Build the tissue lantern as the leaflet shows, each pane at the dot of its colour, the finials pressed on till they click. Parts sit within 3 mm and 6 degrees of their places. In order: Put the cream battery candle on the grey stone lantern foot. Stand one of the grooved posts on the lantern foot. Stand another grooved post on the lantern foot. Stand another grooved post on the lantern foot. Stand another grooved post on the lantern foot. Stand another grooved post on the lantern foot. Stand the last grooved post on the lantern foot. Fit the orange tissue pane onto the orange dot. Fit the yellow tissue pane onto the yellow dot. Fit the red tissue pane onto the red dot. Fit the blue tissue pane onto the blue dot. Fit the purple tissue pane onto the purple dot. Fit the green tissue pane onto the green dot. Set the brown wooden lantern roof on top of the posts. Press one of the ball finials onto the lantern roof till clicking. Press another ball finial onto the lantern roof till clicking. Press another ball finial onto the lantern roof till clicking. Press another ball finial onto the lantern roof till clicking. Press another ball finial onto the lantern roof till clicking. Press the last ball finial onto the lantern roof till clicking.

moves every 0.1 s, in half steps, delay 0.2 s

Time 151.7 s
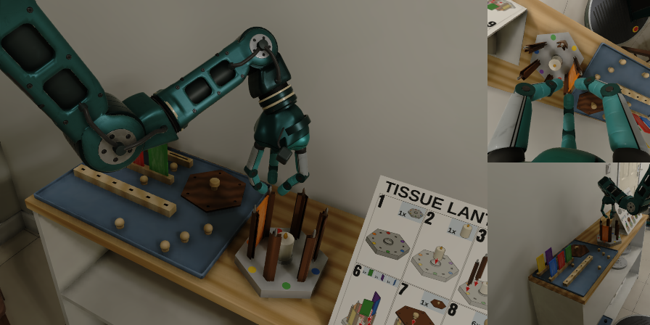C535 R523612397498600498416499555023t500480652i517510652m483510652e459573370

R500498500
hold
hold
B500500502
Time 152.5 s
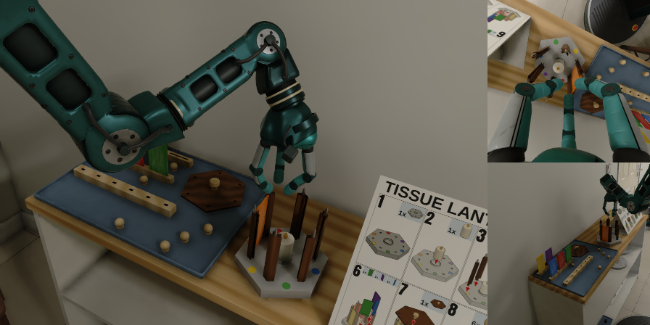C535 R525609396498600498417499556023t500480652i518510652m483510652e460572370

R499500502 B500500546
R499500501 B500500553
R499500501 B500500560
B500500566
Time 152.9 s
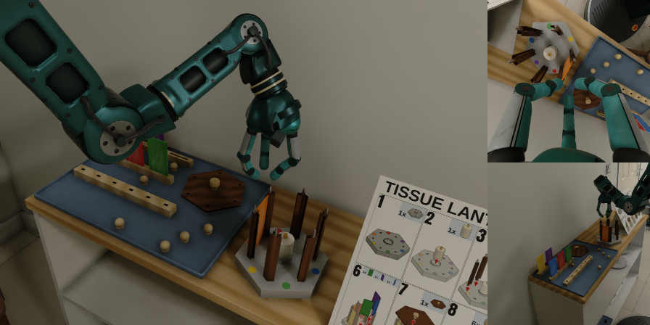C535 R516609410498600498411499546023t500480652i518510652m483510652e455572377

B500500571
R498500501 B500500575
B499500579
B499500581
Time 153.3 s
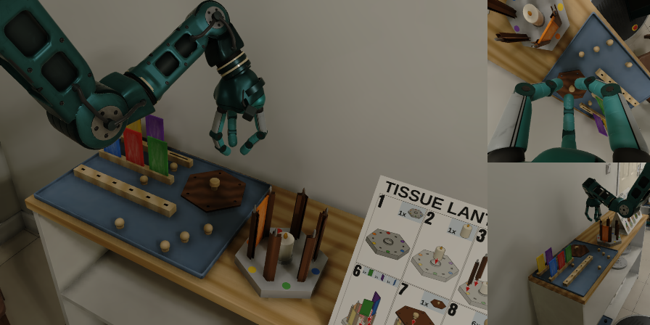C535 R502609427499600498404499529023t500480652i518510652m483510652e448572383

B500500582
B500500582
B500500581
B500500579
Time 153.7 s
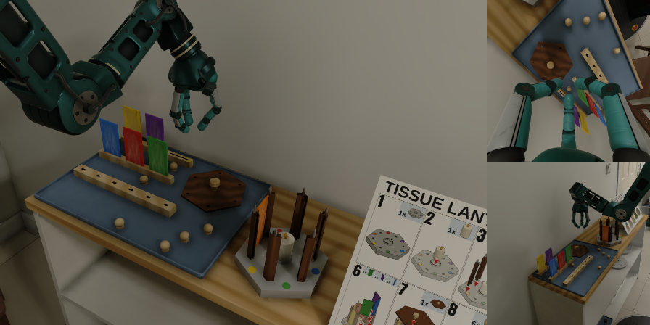C535 R474609448499600498400500502024t500480652i518510652m483510652e433572392

B500500574
B500500570
B500500564
B500500558
